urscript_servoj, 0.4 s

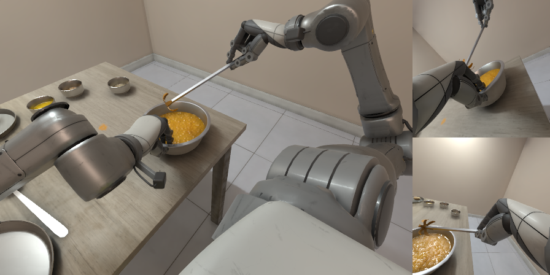R joints -29 57 77 127 -94 76 -153, 343 -514 215, 51 19 -84, 83 -37 42, 0, tips 17 43 134, 18 60 135, 7 48 68, -11 46 61. L joints 75 11 -61 111 -144 61 -133, 395 -290 62, 17 -39 -91, -36 83 -42, 0, tips 17 -41 134, 25 -55 135, 5 -55 134, -11 -59 132. Torso joints 495. Camera 101 -68 446, 42 -57 -71, -81 -59 0
servoj([-0.5128, 1.0004, 1.3378, 2.2252, -1.6463, 1.3201, -2.6668]) # right
rq_move(255) # right
set_thumb([0.017, 0.043, 0.134]) # right
set_index([0.018, 0.060, 0.135]) # right
set_middle([0.007, 0.048, 0.068]) # right
set_ring([-0.011, 0.046, 0.061]) # right
servoj([1.3131, 0.1949, -1.0617, 1.9417, -2.5095, 1.0670, -2.3161]) # left
rq_move(255) # left
set_thumb([0.017, -0.041, 0.134]) # left
set_index([0.025, -0.055, 0.135]) # left
set_middle([0.005, -0.055, 0.134]) # left
set_ring([-0.011, -0.059, 0.132]) # left
set_torso([0.495])

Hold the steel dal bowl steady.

servoj([-0.5183, 0.9426, 1.2903, 2.2924, -1.7308, 1.2908, -2.6491]) # right
set_thumb([0.021, 0.079, 0.115]) # right
set_index([0.026, 0.023, 0.113]) # right
servoj([1.3151, 0.1931, -1.0604, 1.9384, -2.5049, 1.0711, -2.3145]) # left
set_thumb([0.020, -0.078, 0.115]) # left
set_index([0.020, -0.035, 0.124]) # left
set_middle([0.006, -0.048, 0.130]) # left
set_ring([-0.011, -0.051, 0.129]) # left
